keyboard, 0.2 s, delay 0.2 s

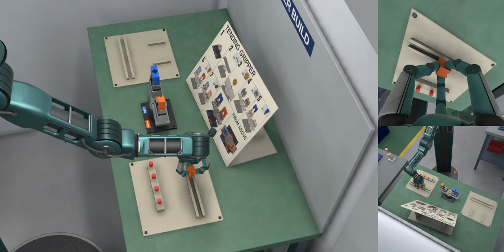R 41 1483 946, 1 100 0, 22 0 -97, 18, tips 0 -14 152, 17 10 152, -16 9 153. Base. Camera 1548, 2 80 60, 100 -2 0

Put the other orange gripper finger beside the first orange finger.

> a8 r27 w25 i2 l5 x15 index -1 0 0
